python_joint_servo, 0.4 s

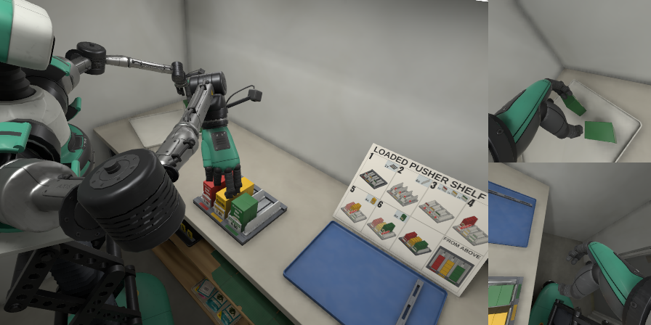R joints 121 49 -103 114 96 -115 153, 404 -219 334, 5 16 -99, -5 -99 -16, 51, tips 15 14 124, 24 80 126, 6 80 125, -10 40 66, -22 39 60. L joints 92 72 -107 71 54 -62 94, 523 625 151, 15 1 -99, -24 -97 -4, 68, tips 15 -5 124, 24 -88 125, 6 -88 126, -10 -40 66, -21 -39 60. Torso joints 358. Base. Camera 218 -692 772, 35 72 -60, 92 -39 6
right.servo_j([2.103, 0.860, -1.804, 1.983, 1.678, -2.006, 2.672])
right.gripper.move(0.051)
right.move_thumb(0.015, 0.014, 0.124)
right.move_index(0.024, 0.080, 0.126)
right.move_middle(0.006, 0.080, 0.125)
right.move_ring(-0.010, 0.040, 0.066)
right.move_little(-0.022, 0.039, 0.060)
left.servo_j([1.601, 1.251, -1.860, 1.243, 0.941, -1.075, 1.637])
left.gripper.move(0.068)
left.move_thumb(0.015, -0.005, 0.124)
left.move_index(0.024, -0.088, 0.125)
left.move_middle(0.006, -0.088, 0.126)
left.move_ring(-0.010, -0.040, 0.066)
left.move_little(-0.021, -0.039, 0.060)
torso.move(0.358)
base.move(0.000, 0.000, 0.000)

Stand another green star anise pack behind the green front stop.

right.servo_j([2.104, 0.861, -1.804, 1.984, 1.678, -2.006, 2.671])
right.move_thumb(0.015, 0.013, 0.124)
right.move_little(-0.021, 0.039, 0.059)
left.servo_j([1.543, 1.164, -1.833, 1.003, 0.973, -1.080, 1.691])
left.gripper.move(0.069)
left.move_index(0.024, -0.089, 0.125)
left.move_middle(0.006, -0.089, 0.126)
left.move_little(-0.021, -0.039, 0.059)
